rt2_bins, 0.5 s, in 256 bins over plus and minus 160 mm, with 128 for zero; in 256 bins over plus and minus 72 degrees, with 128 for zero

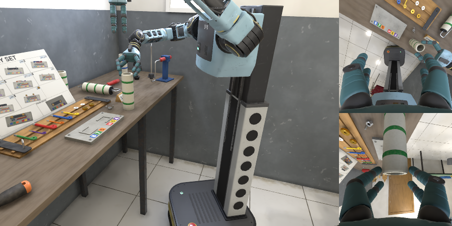R 431 -162 991, 26 76 -60, -95 33 0, 55, tips 19 -36 131, 19 35 132, -19 36 131, -19 -35 131. L 454 -21 1194, 0 0 -100, 0 -100 0, 112, tips 19 66 131, 19 -66 131, -19 -66 131, -19 66 131. Base. Camera 439 935 1260, -18 -90 -40, -98 18 3

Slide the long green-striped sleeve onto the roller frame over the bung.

0 129 130 125 128 128 128 178 128 136 127 128 116 125 128 116 126 128 140 126 128 128 128 128 128 128 0 128 128 128 128 128 128 128 128 128 128 128 128 128 128 128
